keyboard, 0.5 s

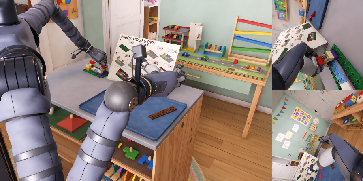R 77 247 622, 0 -3 100, 98 19 1, 96, tips 15 -12 123, 21 106 124, 4 106 125, -13 107 122, -28 104 102. L -204 578 1421, 40 80 44, -74 0 68, 15, tips 15 -25 124, 15 -66 125, 7 -44 63, -10 -42 56, -22 -41 51. Base. Camera 1421, 1 47 88, 100 -2 0

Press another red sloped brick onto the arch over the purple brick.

L> f3 x14 thumb -1 0 0 middle 0 -1 0
